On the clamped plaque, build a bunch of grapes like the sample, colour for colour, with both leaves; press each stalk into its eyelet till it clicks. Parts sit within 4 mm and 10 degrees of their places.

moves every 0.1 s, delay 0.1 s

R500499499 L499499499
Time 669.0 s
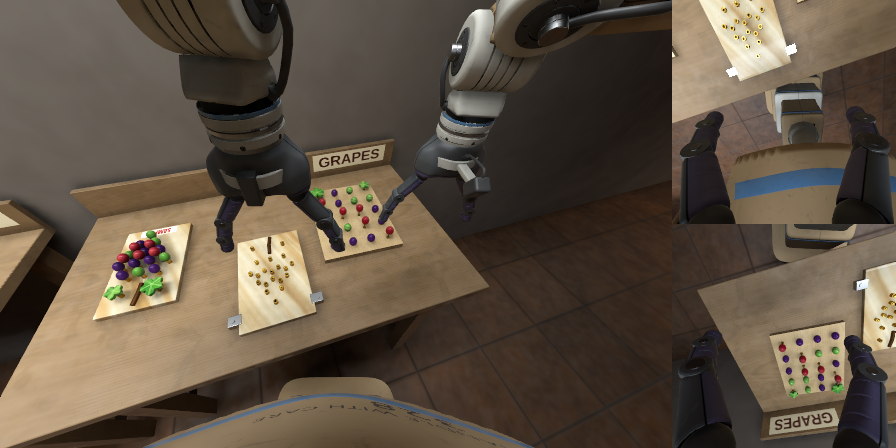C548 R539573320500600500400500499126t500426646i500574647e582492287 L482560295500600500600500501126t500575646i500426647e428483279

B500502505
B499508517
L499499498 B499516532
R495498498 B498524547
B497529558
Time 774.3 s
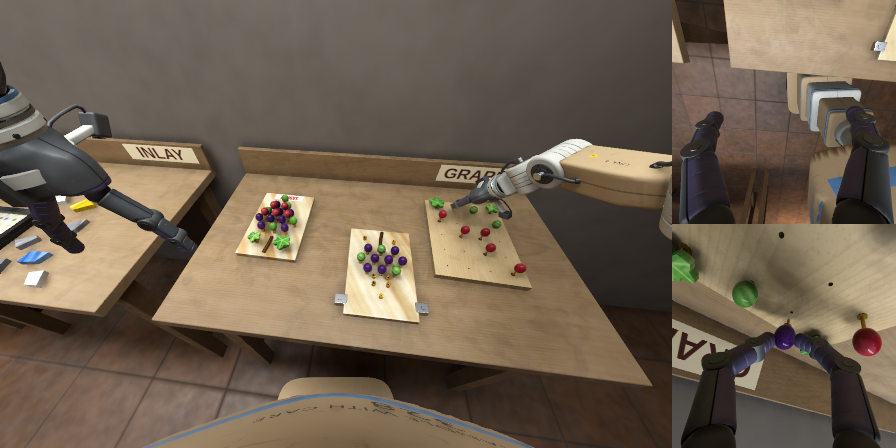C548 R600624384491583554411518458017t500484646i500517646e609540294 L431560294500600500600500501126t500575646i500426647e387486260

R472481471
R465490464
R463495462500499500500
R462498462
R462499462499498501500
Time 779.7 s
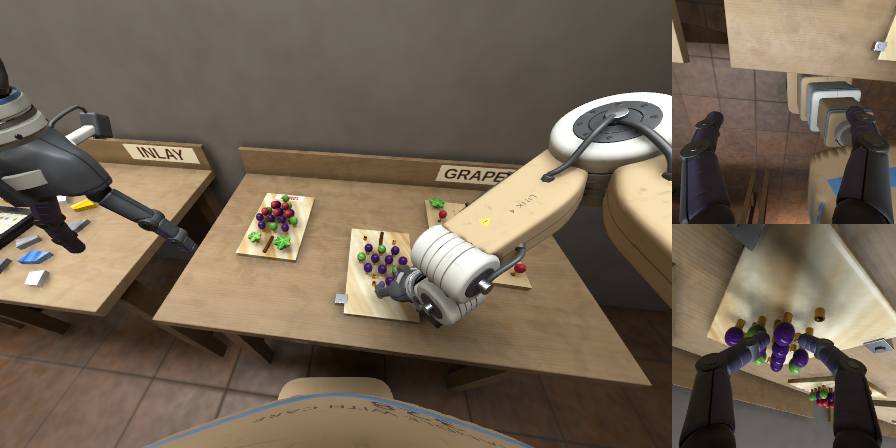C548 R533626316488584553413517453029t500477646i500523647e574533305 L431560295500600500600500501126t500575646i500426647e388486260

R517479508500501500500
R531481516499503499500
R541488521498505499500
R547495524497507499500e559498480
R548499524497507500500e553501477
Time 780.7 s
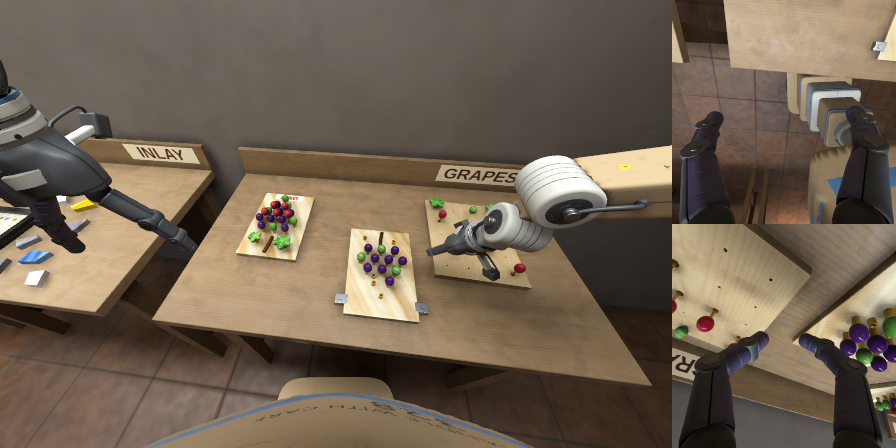C548 R570617336499588547407516468031t500476646i500524647e614527289 L431560295500600500600500501126t500575646i500426647e387486260

R547499524497508499500e510501491
R547498524497508498500e504499496
R545497525497508498500e501504500
R547498525497508499500e500509502
R546499524497508499500
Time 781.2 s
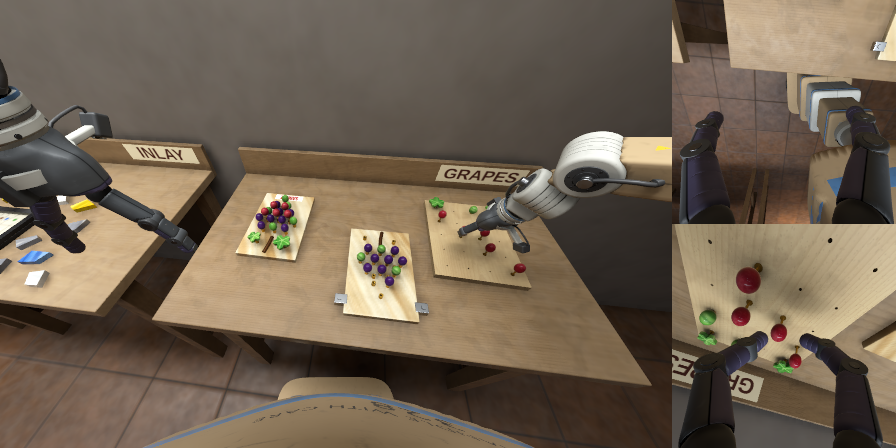C548 R596617350507591541403516481033t500475646i500524647e621528284 L431560295500600500600500501126t500575646i500426647e387486260

R546498524497507498500
R543498523499505498500
R538499520500503499500
R528502515500502499500
R519504509
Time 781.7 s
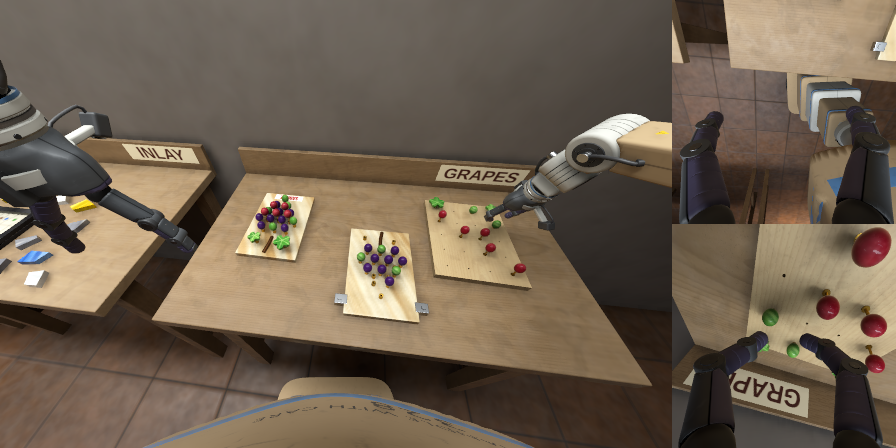C548 R619618363512593536402517490033t500475646i500525647e617532287 L431560294500600500600500501126t500575646i500426647e387486260

R509503504
hold
hold
hold
R499498499
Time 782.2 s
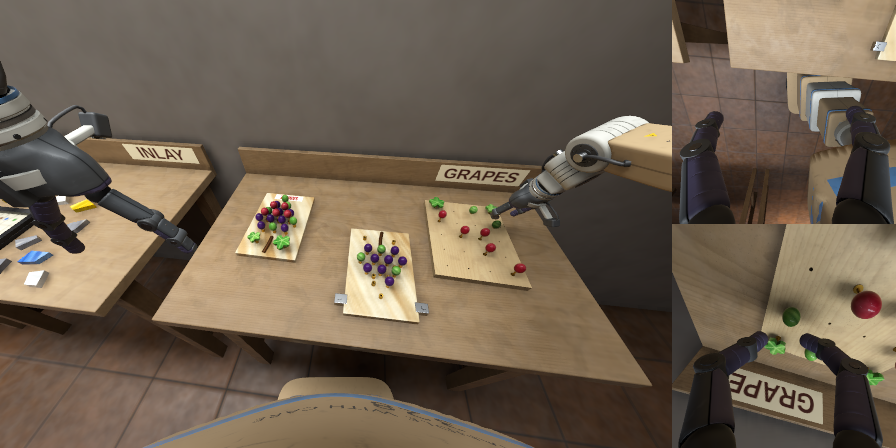C548 R625620366513593535402517491033t500475646i500525647e615534289 L431560294500600500600500501126t500575646i500426647e387486260

R499500499
R499512499
R499523499
R499521499
R499513499t500506500i500495500
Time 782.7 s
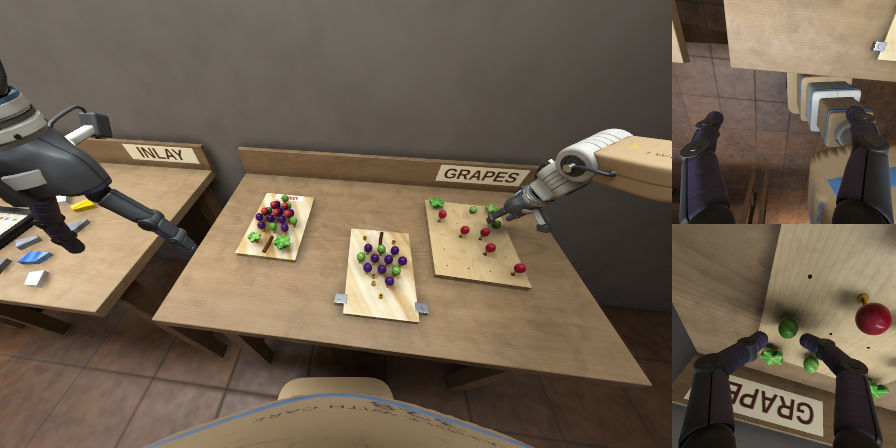C548 R625625366513593535402517491033t500475646i500525647e614538291 L431560294500600500600500501126t500575646i500426647e387486260

R499505499
R499502498t500506500i500495500
Rt500506500i500494500
Rt500506500i500494500
Rt500503499i500496499
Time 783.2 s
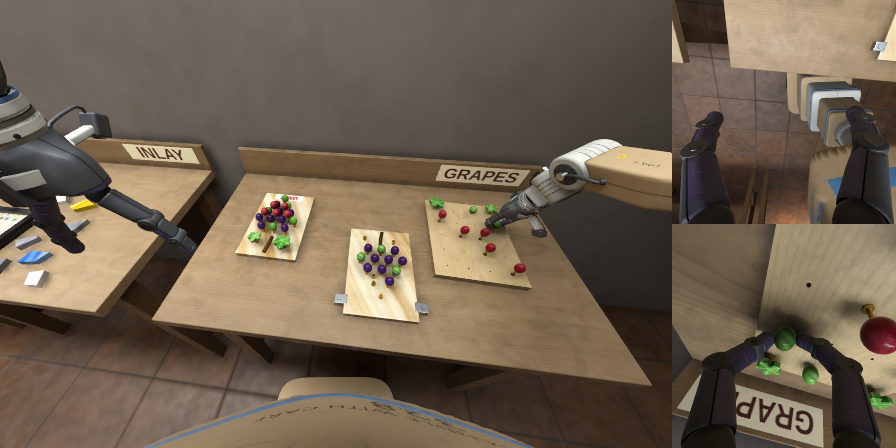C548 R625630366513593535402517491020t500483647i500519647e613540291 L431560294500600500600500501126t500575646i500426647e387486260

Rt500507497i500489496
R499497499t500512495i500482492
R499494499t500513494i500480491
R499487498t500514494i500479491
R499480498
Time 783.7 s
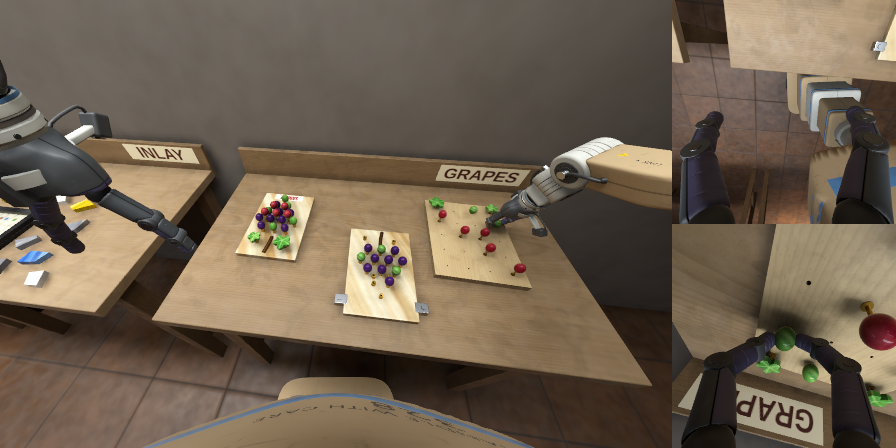C548 R625628366513593535402517491017t500484646i500518647e613540291 L431560294500600500600500501126t500575646i500426647e387486260

R497469497
R491462494
R476468487500498500500e507478492
R461482480500496500500e507482491
R453491476500494500500
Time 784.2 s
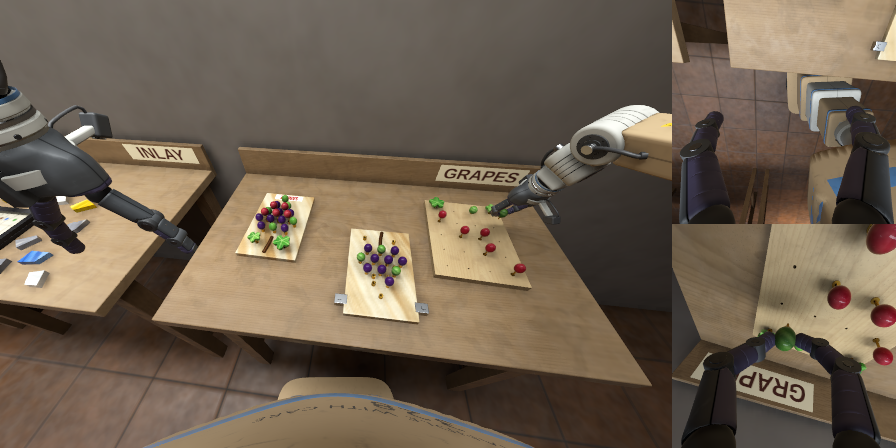C548 R620615364513592536402518490017t500484646i500518647e617531287 L431560294500600500600500501126t500575646i500426647e387486260

R450497475499493500500
R451499475499494501500
R450499475499494501500
R451499476500494500500
R451499475500493500500e486495511
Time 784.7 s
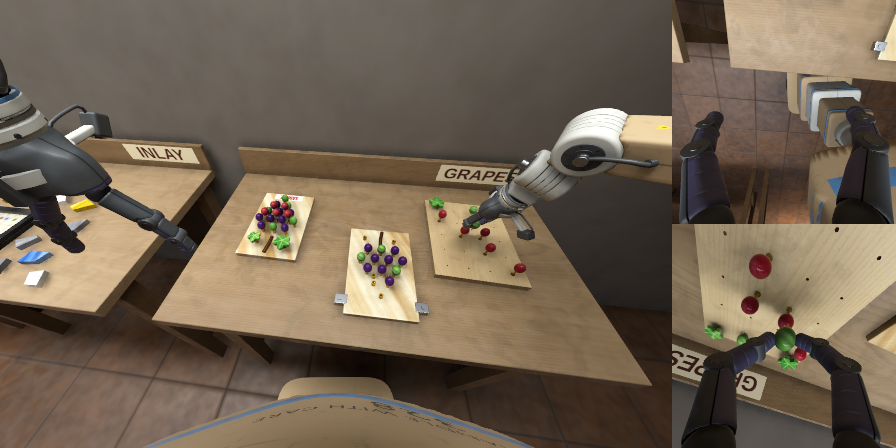C548 R591613350508592538404518478017t500484646i500518647e618527286 L431560294500600500600500501126t500575646i500426647e387486260

R451499475499493501500e482493513
R450498475499494501500
R452499476499494500500
R451499476500493500500
R451499475500493500500
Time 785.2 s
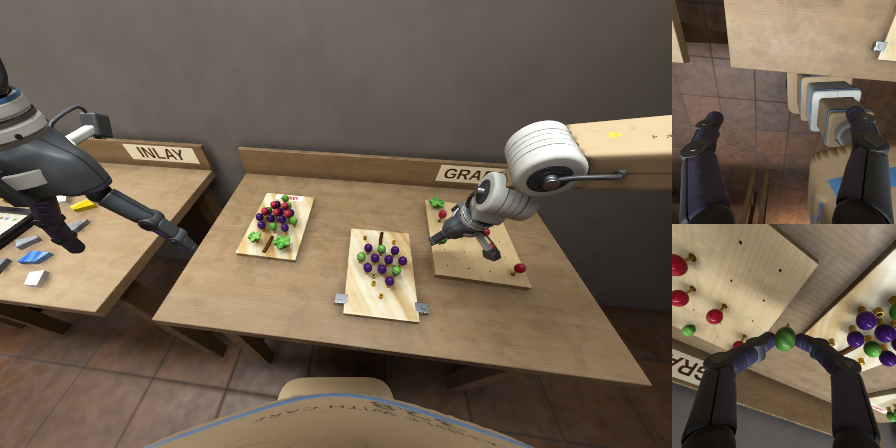C548 R565613337504592538407518467017t500484646i500518647e608524293 L431560294500600500600500501126t500575646i500426647e388486260

R452499475499494500500
R451499475499494500500e458495516
R450499475500494501500e452490513
R451498476500494501500e448486508
R455501477500495500500e450492505
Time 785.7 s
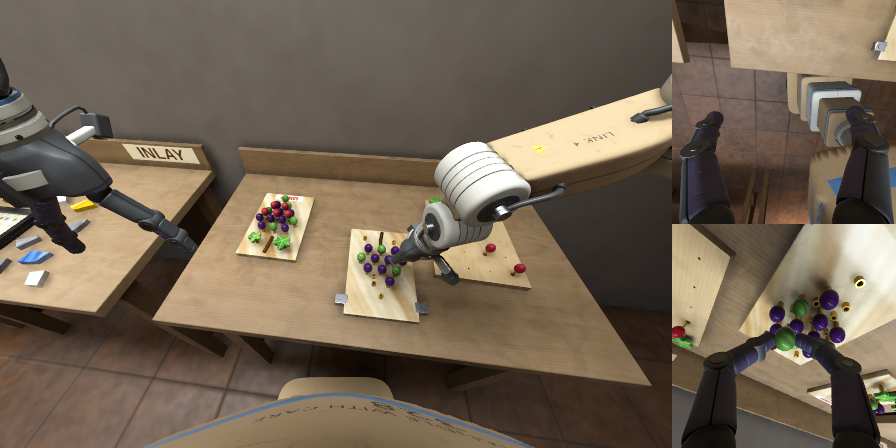C548 R538613324499592539412518456017t500484646i500518647e586521301 L431560294500600500600500501126t500575646i500426647e388486260

R464510481
R475519487
R487521493
R497517497
R501509498
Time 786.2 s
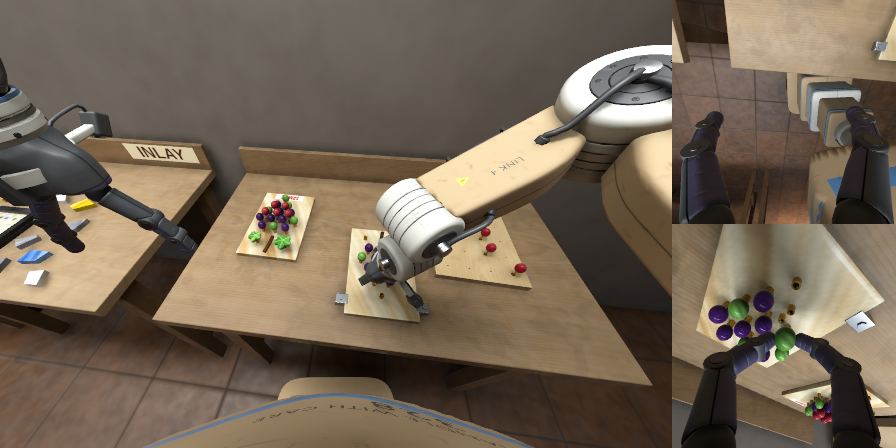C548 R524620318499592538413518453017t500484646i500518647e566524304 L432560295500600500600500501126t500575646i500426647e388486260

hold
R501499499
R501499499
Rt500516493i500475489
R502503499499500502500t500522489i500467482
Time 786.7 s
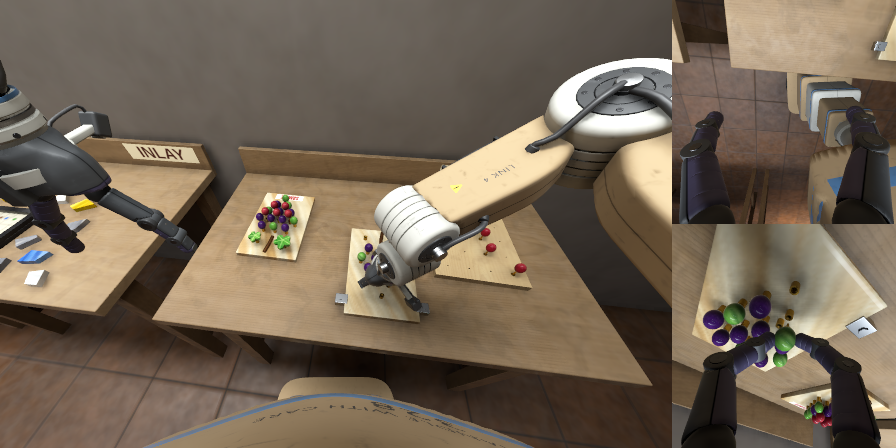C548 R524622318498592538413518453017t500484646i500518647e566526304 L431560294500600500600500501126t500575646i500426647e388486260

R503507500498500503500t500523489i500466482
R503509500i500465481
R501509499
R500509498
R501509498
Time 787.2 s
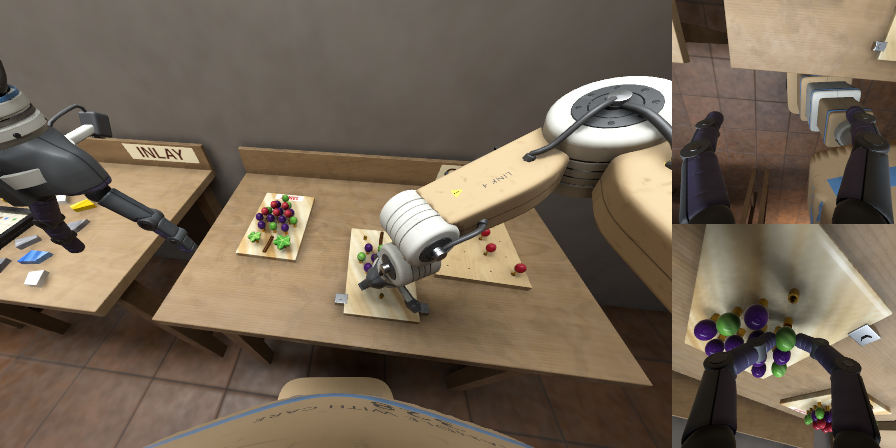C548 R524627318496593536413515453016t500485646i500518646e568530305 L431560294500600500600500501126t500575646i500426647e388486260

R501508498
R501509498
hold
R501506498t500524489i500467483
R501501498
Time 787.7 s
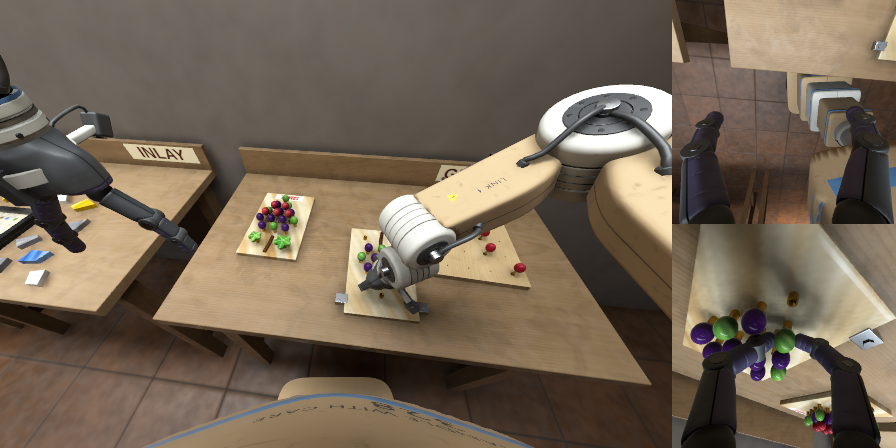C548 R524628318496593538413515453016t500484645i500517646e568532306 L431560295500600500600500501126t500575646i500426647e388486261

R501495499
R501495499
hold
hold
hold
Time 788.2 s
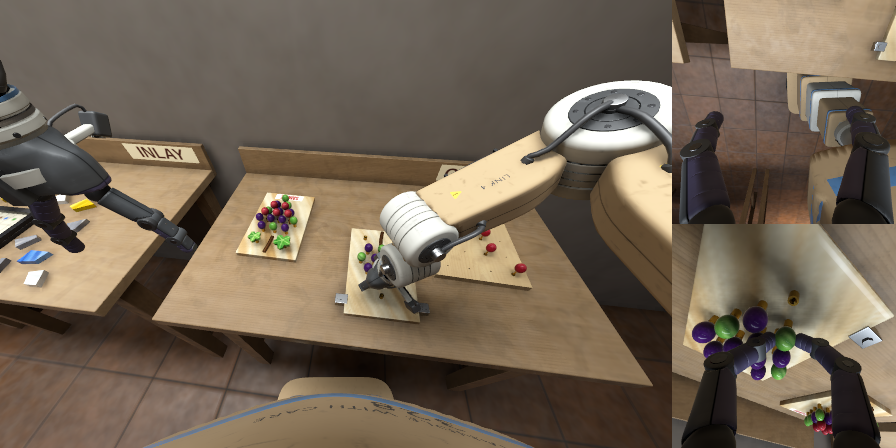C548 R524627318496593536413514453016t500485646i500518646e568531305 L431560294500600500600500501126t500575646i500426647e388486260

Rt500518492i500473488
R500496499t500506498i500490497
Rt500499500i500501500
R500497499t500497500i500503500
Rt500496499i500505499
Rt500494499i500505499
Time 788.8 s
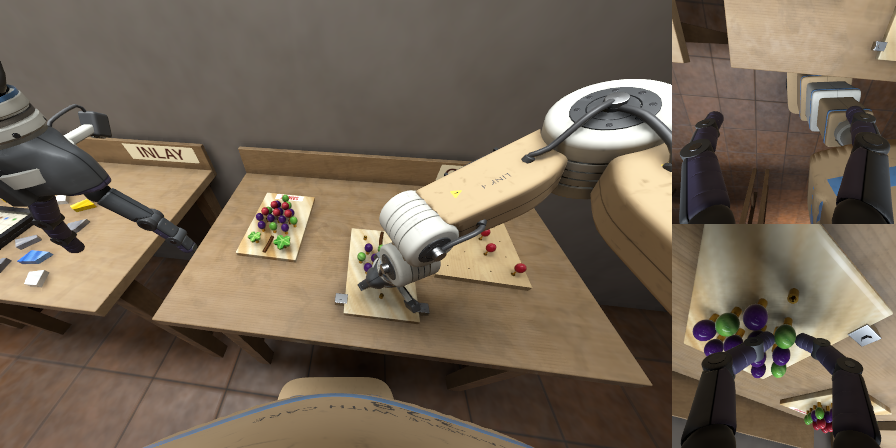C548 R524627318496593537413514453022t500481646i500520647e568530305 L431560294500600500600500501126t500575646i500426647e388486260

Rt500495500i500502500
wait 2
R501499498t500497501
Rt500496501
R501498499
R501495499
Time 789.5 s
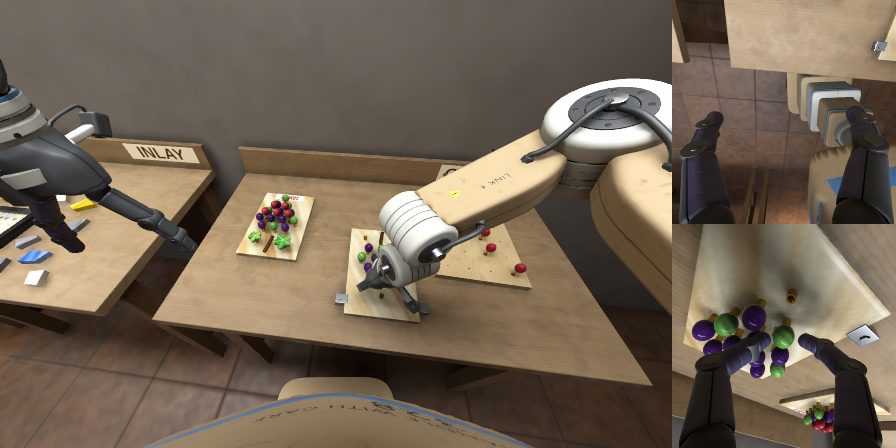C548 R524626318496593537413515453029t500478646i500523646e568530305 L432560295500600500600500501126t500575646i500426647e388486260

R502488500
R504482501t500497501
R514479508t500499500e519483497
R527480517501501501500t500501500e533483495
R536488524502503501500t500502500
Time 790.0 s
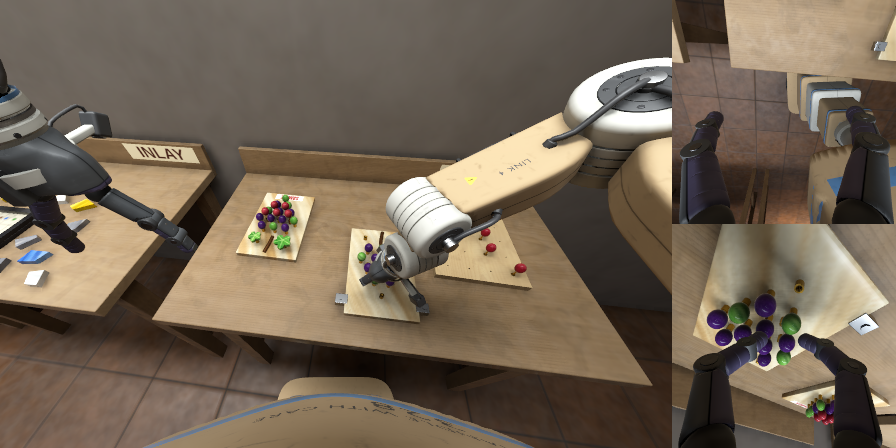C548 R527620319496593537413515453032t500474646i500523646e572525304 L432560294500600500600500501126t500575646i500426647e388486260

R541495527503504501500
R543498529503504500500
R542499528503504500500
R542499529504505501500i500501500
R542499528504505501500t500499500e532503487
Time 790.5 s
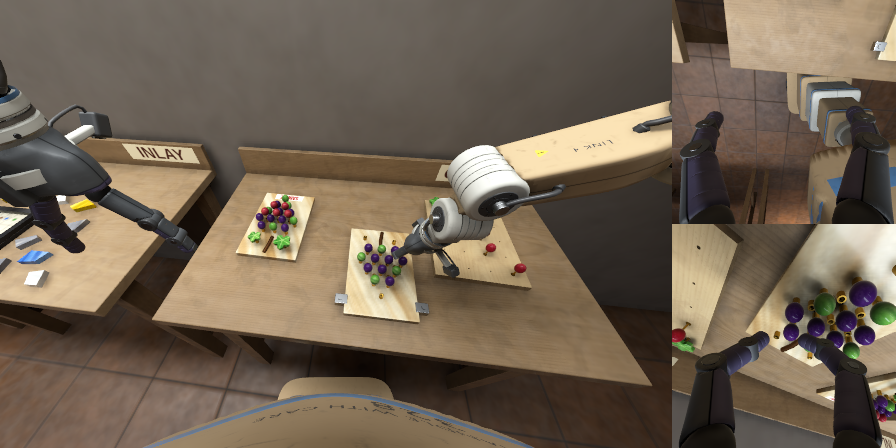C548 R547617334497591541410516459030t500476646i500523646e594524300 L431560294500600500600500501126t500575646i500426647e388486260

R541499527504505500500
R542499529504505500500
R541499528503504501500
R543499529504504501500i500501500
R542499529504504501500
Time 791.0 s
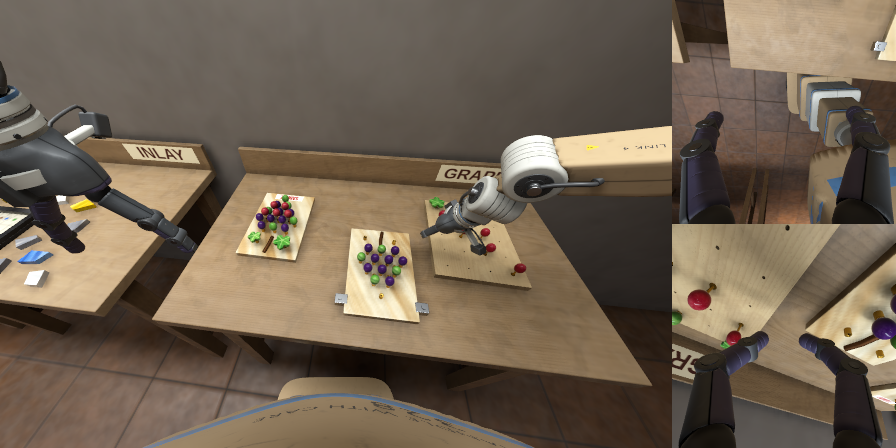C548 R570617351500589546407516468032t500475646i500524647e609527293 L431560294500600500600500501126t500575646i500426647e388486260

R541498528504505500500t500499500
R540498527504505500500
R541498528504505501500
R541498529504504501500
R540498528504504500500e500515502
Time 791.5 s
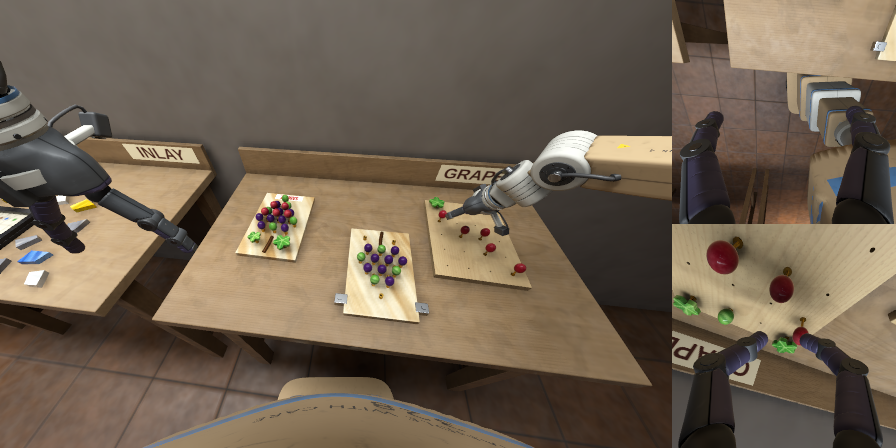C548 R592617367503586552404517478033t500475646i500525647e616531289 L431560294500600500600500501126t500575646i500426647e387486260

R538498526503503500500
R534500523
R523502517
R515505511
R507503504
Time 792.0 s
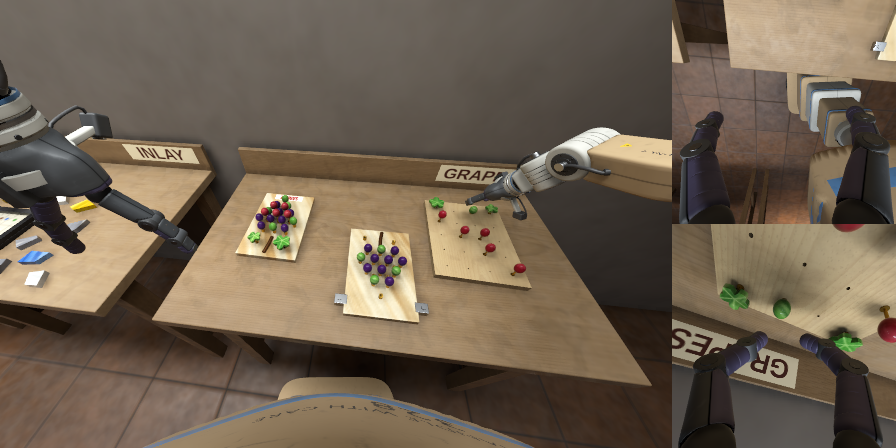C548 R611618381504584554403517482034t500474646i500525647e613537291 L431560294500600500600500501126t500575646i500426647e387486260

R502500500
hold
hold
hold
hold
R498498499
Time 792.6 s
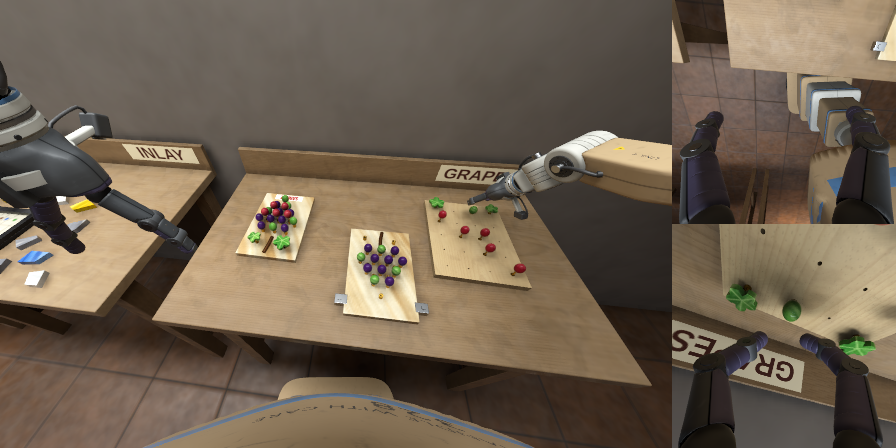C548 R613620382505584555403517482034t500474646i500525647e612539292 L431560294500600500600500501126t500575646i500426647e387486260

R497498498
R498498498
hold
hold
hold
R500512498
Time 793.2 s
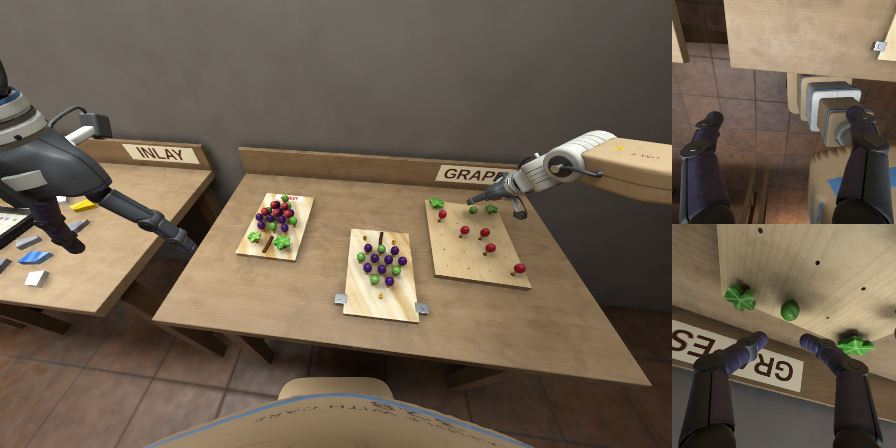C548 R613620382505584555403517482034t500474646i500525647e612539292 L431560294500600500600500501126t500575646i500426647e387486260

R500524498
R499522499
R499513499t500506500i500495500
R499506498
R499502498t500506500i500495500
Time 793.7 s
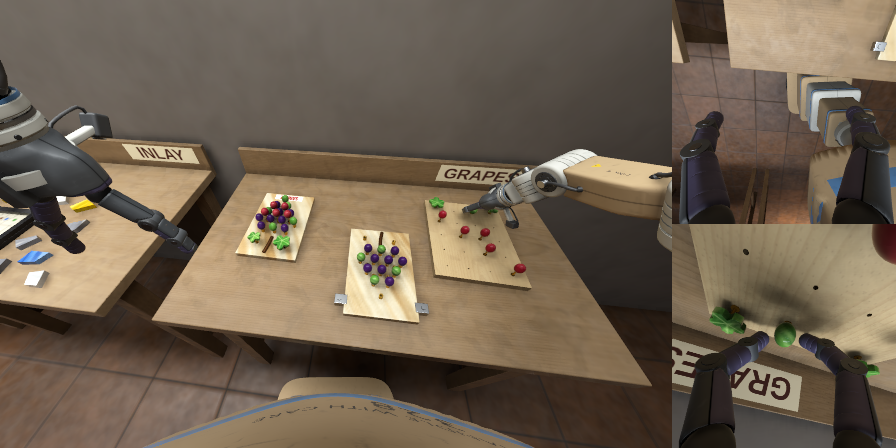C548 R613629382504584554403517482028t500478646i500522647e610545293 L431560294500600500600500501126t500575646i500426647e387486260

Rt500506500i500495500
Rt500506500i500495500
Rt500502499i500498499
Rt500506497i500491496
R500496499t500511495i500484493
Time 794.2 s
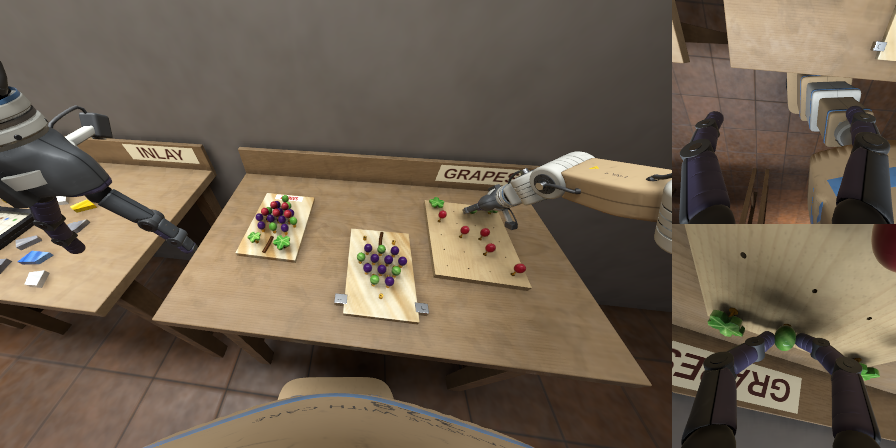C548 R613630382505584555403517482020t500483647i500519647e610546293 L431560294500600500600500501126t500575646i500426647e387486260

R500493499t500513494i500480492
R500488498
R499481497t500512495
R497469496
R492462493
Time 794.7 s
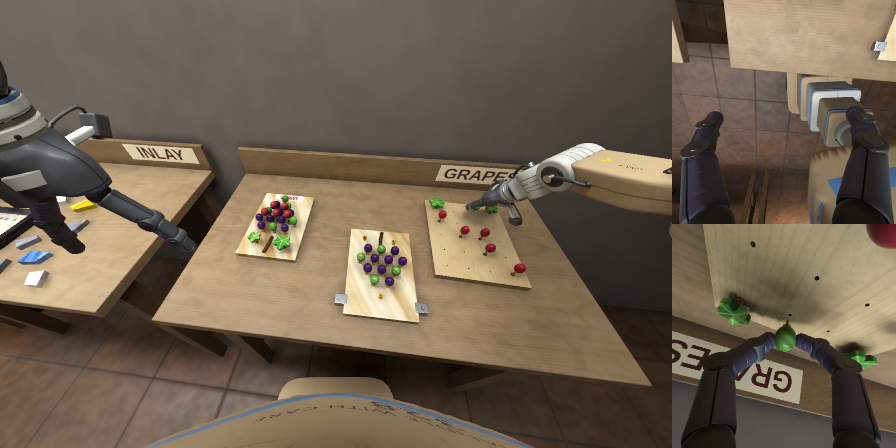C548 R613624382505584555403517482017t500484645i500518646e611543292 L431560294500600500600500501126t500575646i500426647e387486260

R479468482500499500500e512475489
R466482470500497500500
R460491465500496500500
R459496464500495500500
R458499464499495500500
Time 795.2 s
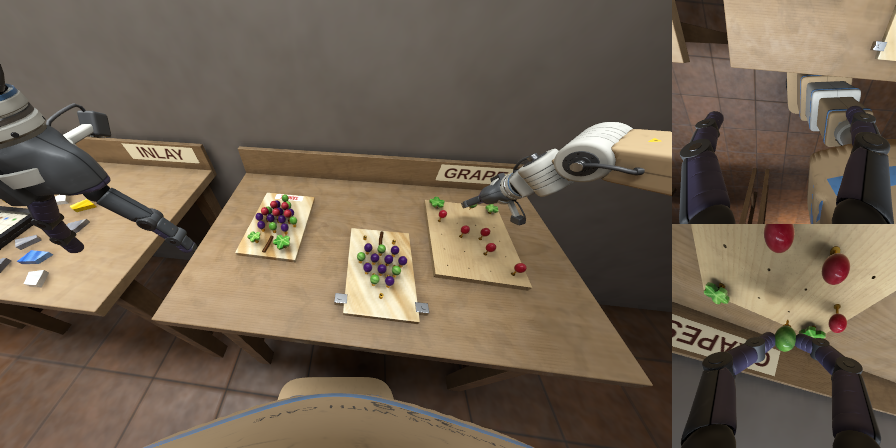C548 R598612369503583556404518478017t500484645i500518646e619532286 L431560294500600500600500501126t500575646i500426647e387486260

R458500464499495500500
R457500463499494500500e497494502
R457499463499494500500
R458499464500495501500
R458500464500495501500
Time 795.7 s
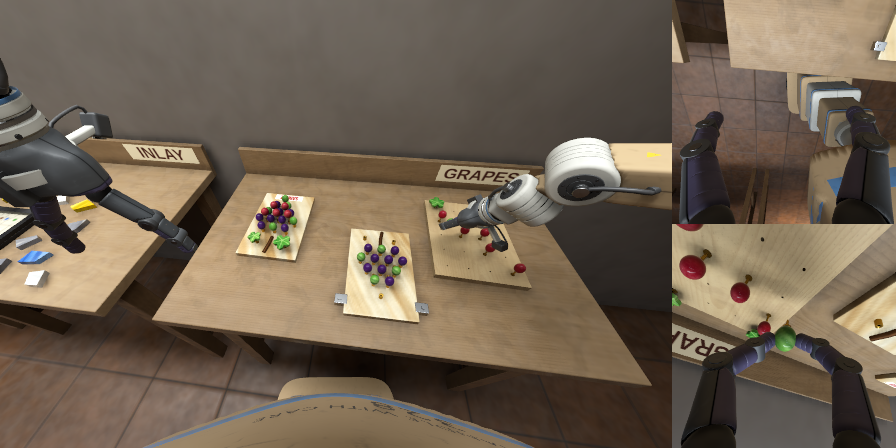C548 R576613350497583555407518469017t500484645i500518646e620530285 L431560294500600500600500501126t500575646i500426647e388486260

R458499464499495500500
R458499464499495500500
R458499463500495500500e463491524
R458499464500495500500
R459498464499495500500
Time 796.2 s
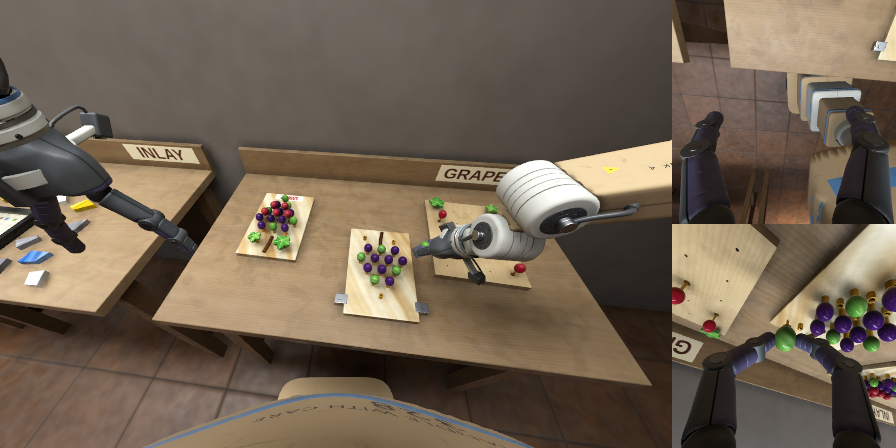C548 R554613331492583555410518460017t500484645i500518646e608527294 L431560295500600500600500501126t500575646i500426647e388486260

R458498464499495500500
R457499463500496500500e420480516
R459501464500497500500e407472504
R469510472e425490498
R477520479e449512499
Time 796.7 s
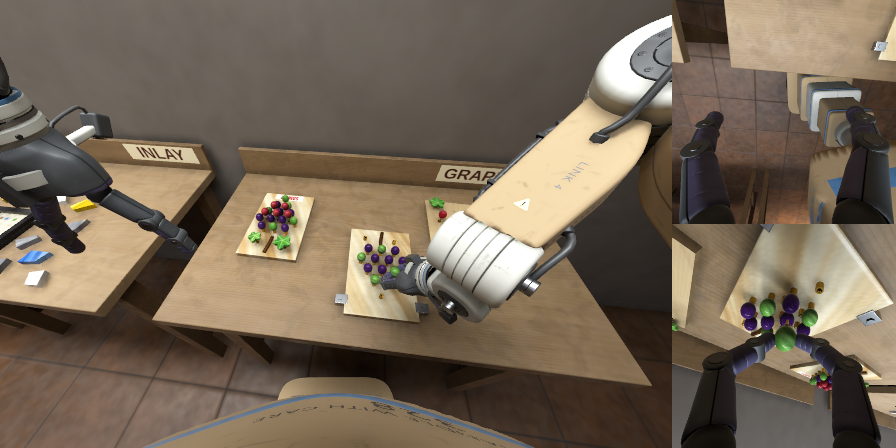C548 R533613314488583554413518453017t500484645i500518646e569518302 L431560294500600500600500501126t500575646i500426647e388486260

R489522488e473521501
R498518495
R501509498
hold
hold
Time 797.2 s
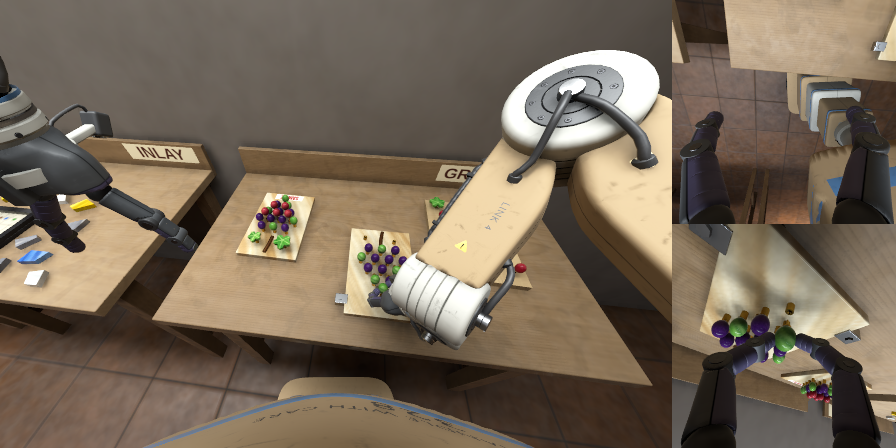C548 R527622309488583554413517453017t500484645i500518646e554525302 L432560295500600500600500501126t500575646i500426647e388486260

hold
hold
hold
R502499499
R503499499
hold
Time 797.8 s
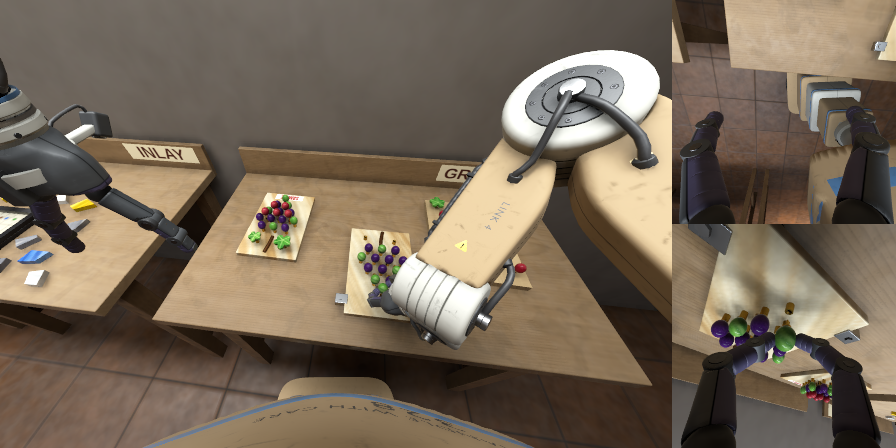C548 R527622309488583554413517453017t500484645i500518646e554525302 L431560295500600500600500501126t500575646i500426647e388486260

hold
hold
R502503498498500503500t500514494i500477490
R503508498497500506500t500521491i500468484
R503509499498500505500t500521490i500467483
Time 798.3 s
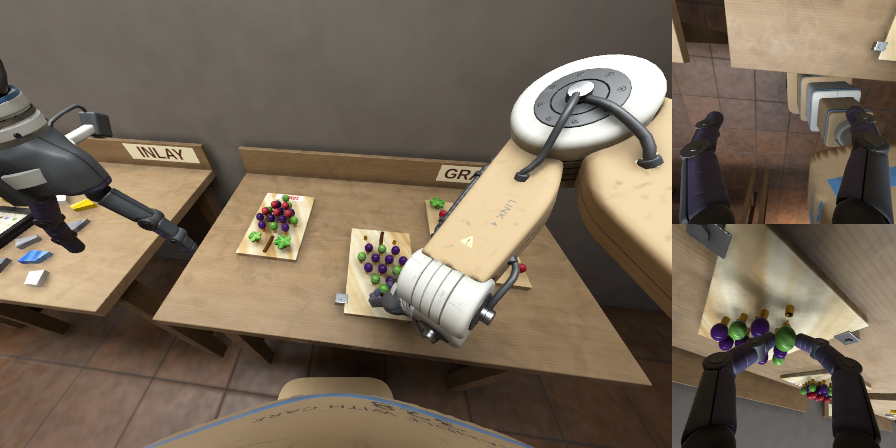C548 R528624309486584552413514453017t500484645i500518646e557526303 L432560295500600500600500501126t500575646i500426647e388486261

R502509499t500522490
R501509498
R501509498
R501509497
R501509498
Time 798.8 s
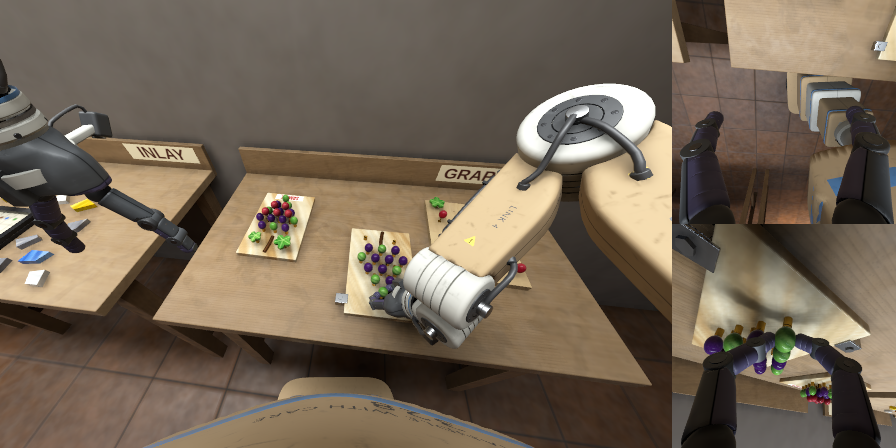C548 R528628310483584552413511453016t500485645i500517645e564532305 L431560295500600500600500501126t500575646i500426647e388486261

R502509498
R502507498
R501501498
R501496498
R501496499
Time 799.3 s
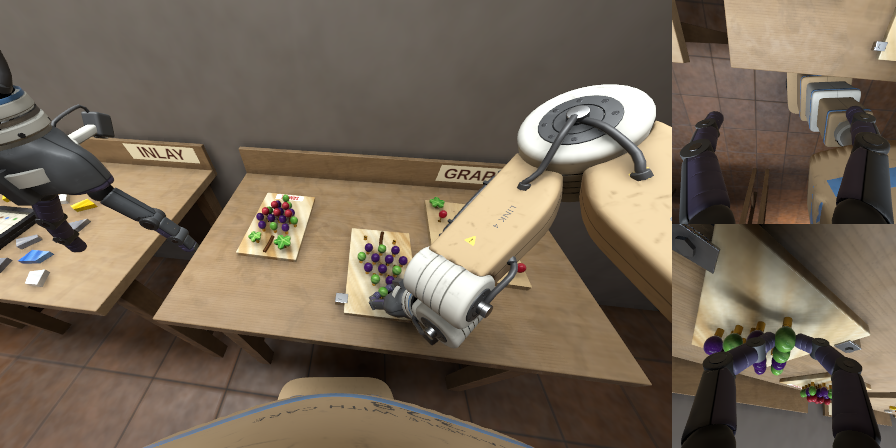C548 R528628309483584551412511453016t500485645i500517645e564532305 L432560295500600500600500501126t500575646i500426647e389486261

hold
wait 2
Rt500517492i500474488
Rt500506498i500491497
R500497498t500499500i500501500
Rt500497500i500503500
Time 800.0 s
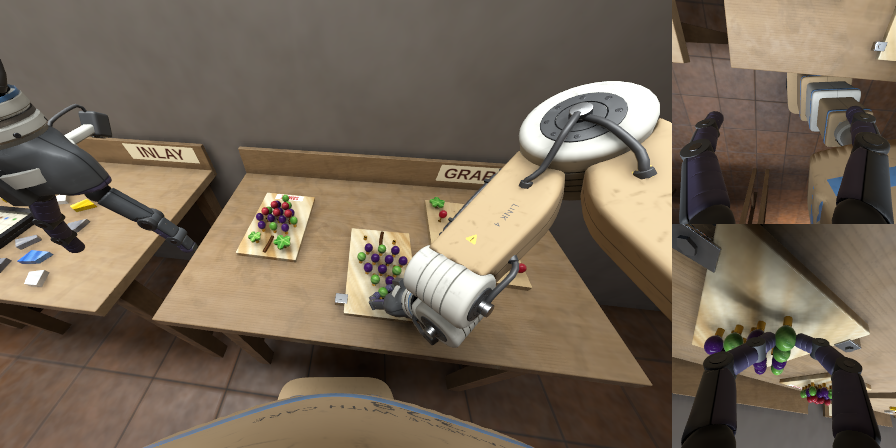C548 R528627309483584551412511453017t500484646i500518646e564531305 L431560295500600500600500501126t500575646i500426647e388486260

Rt500496500i500504500
hold
Rt500497500i500501500
Rt500497500
Rt500497500
Rt500497500
Rt500497500
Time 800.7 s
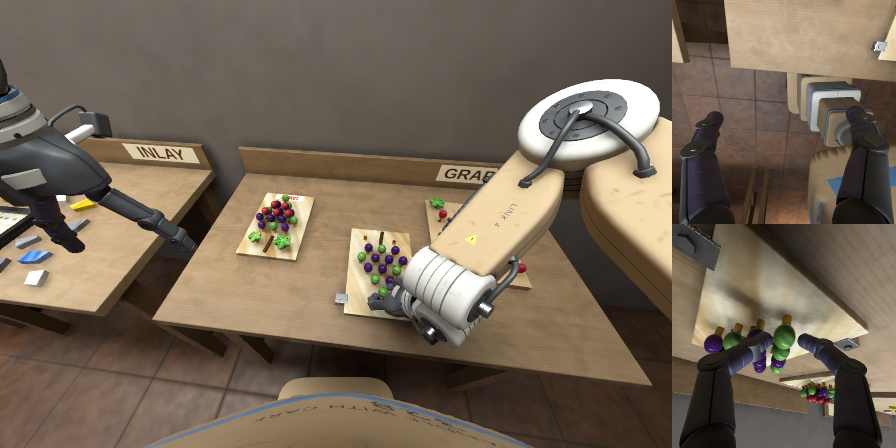C548 R528627309483584551413511453027t500479645i500522646e563531305 L431560295500600500600500501126t500575646i500426647e388486261

R501498499
R501495499t500497501
R501487499t500497501
R504480502t500497501
R513478513500499499500t500499500
R524481525500498497500i500501500e558483495
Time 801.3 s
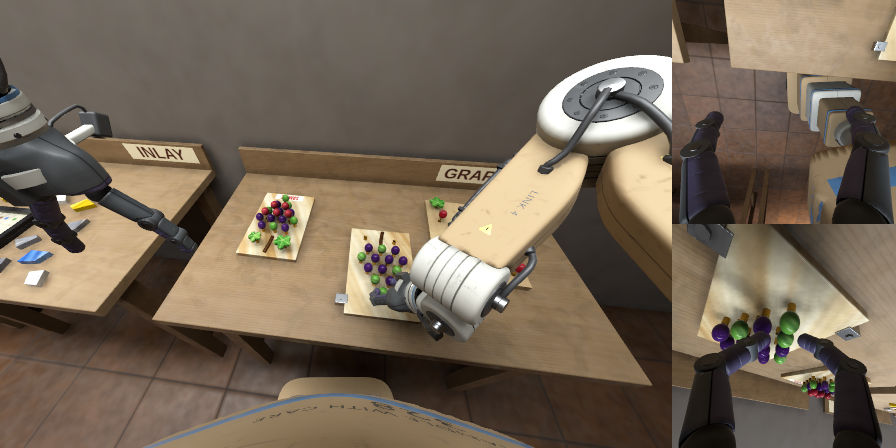C548 R529621310483584551413511453030t500476646i500522646e565526304 L431560295500600500600500501126t500575646i500426647e388486260

R532488535499498495500
R535495539499497494500
R537498540499496494500i500501500
R537498541499496494500i500501500
R537498541499496493500e533510487
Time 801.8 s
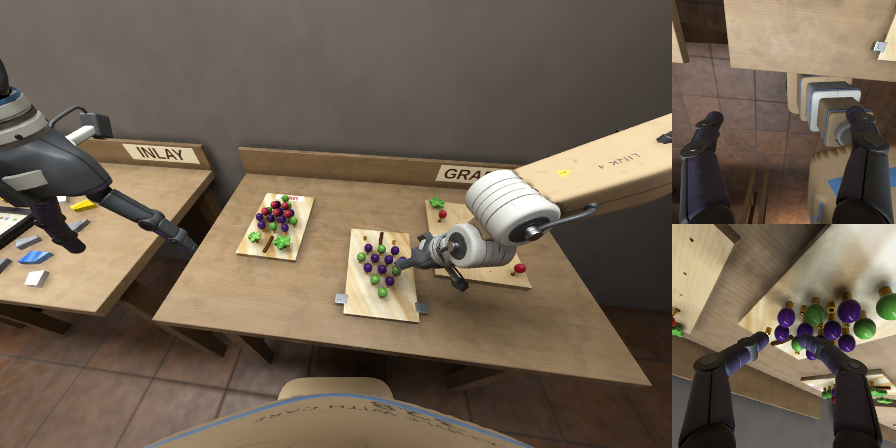C548 R547618331489587549416519448031t500476646i500523646e595523299 L431560295500600500600500501126t500575646i500426647e388486260

R537498541500496493500t500499500i500501500
R537499540500496493500
R536499539499496493500i500501500
R536498541499496493500
R535498540500496493500e498509503
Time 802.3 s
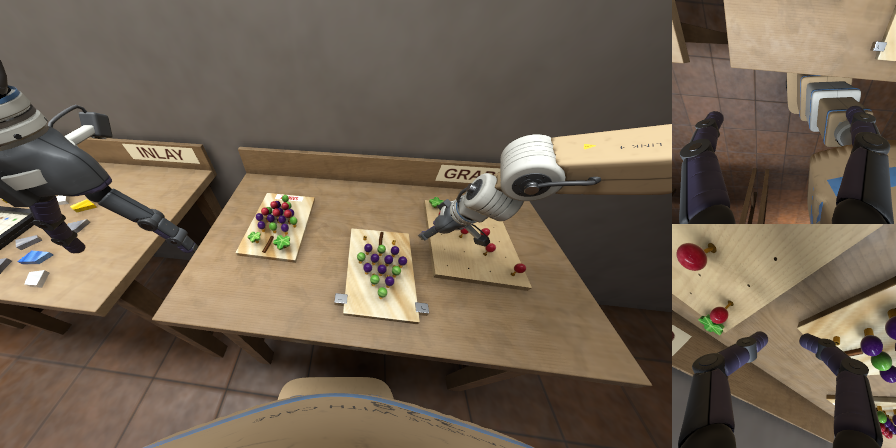C548 R565617351496588547423527443033t500475646i500524646e607526294 L431560294500600500600500501126t500575646i500426647e387486260

R533498538500497494500
R530498533500498496500
R523498526
R517499518e497511503
R509499508e499510502
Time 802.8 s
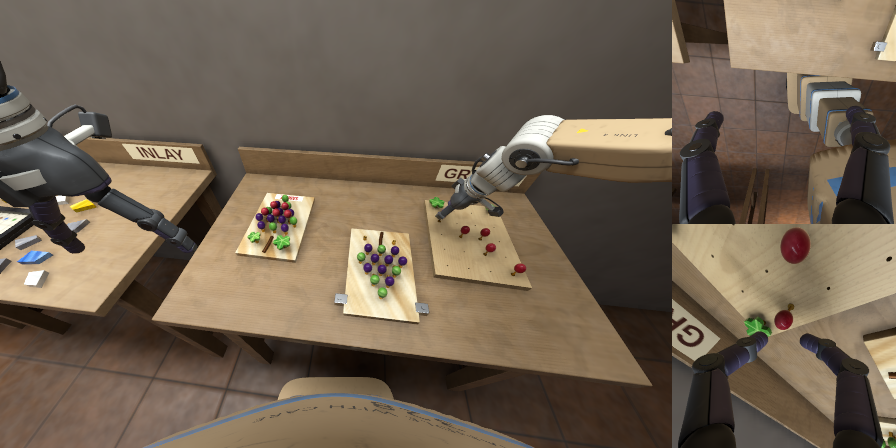C548 R582617371501589545428532438033t500475646i500525646e605529295 L431560294500600500600500501126t500575646i500426647e387486260

hold
hold
hold
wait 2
R499499499
R498499499
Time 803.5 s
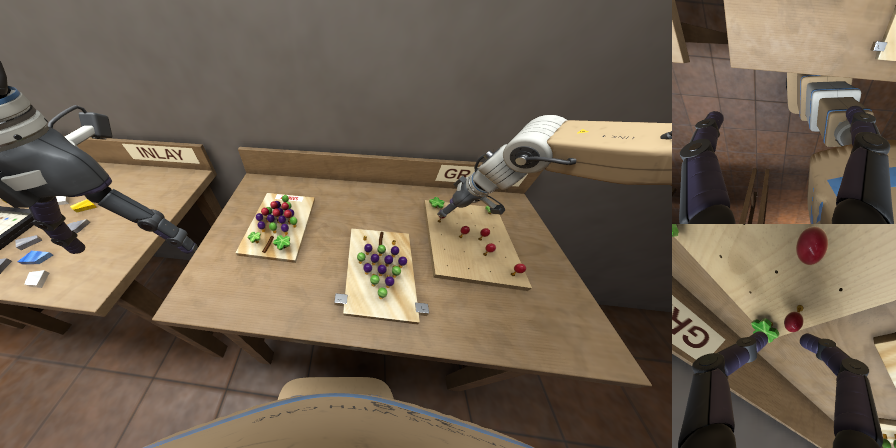C548 R584618373501589546428532439033t500475646i500525646e605532296 L431560294500600500600500501126t500575646i500426647e387486260

hold
hold
hold
R500507499
R499515499
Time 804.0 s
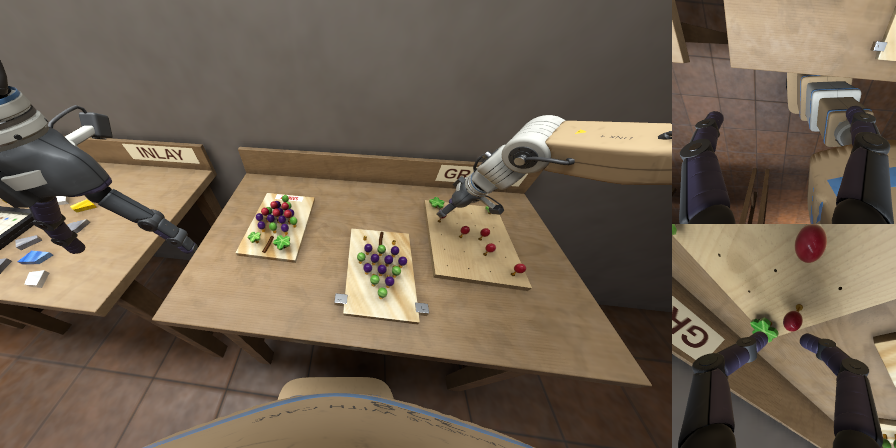C548 R583618373501589546428532439033t500475646i500525646e605532296 L431560294500600500600500501126t500575646i500426647e387486260

R499515499
R500512498t500505500i500495500
R500507498
Rt500505500
R500499499t500505500i500495500
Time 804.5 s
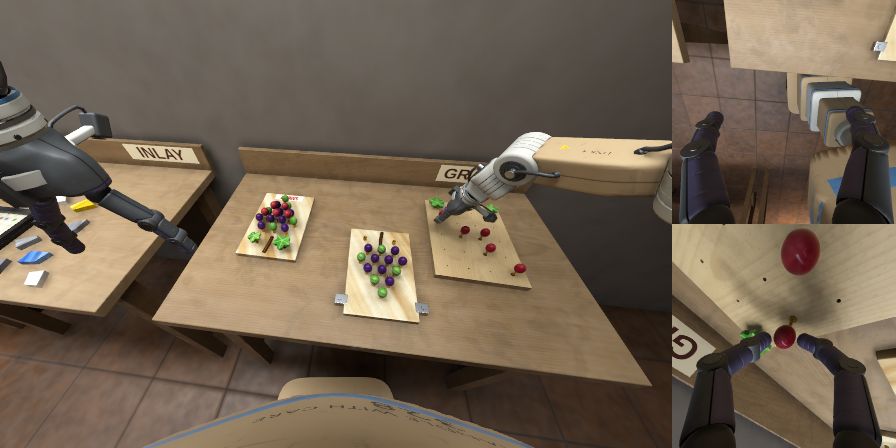C548 R583625373501589546428532439025t500479646i500521646e604536297 L431560294500600500600500501126t500575646i500426647e387486260

Rt500504500i500495500
Rt500505500i500495500
Rt500503499i500496499
R500497498t500508497i500489496
R500494498t500512495i500481492
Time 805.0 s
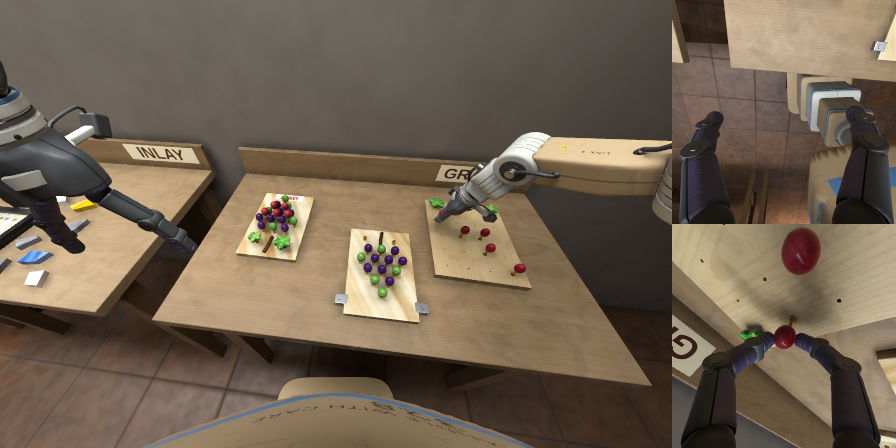C548 R583625373501589546428532439019t500482646i500518647e604536297 L431560294500600500600500501126t500575646i500426647e387486260

R500489499t500512495i500481492
R500483499t500513495i500480492
R498472497
R495464494
R485468484t500513495
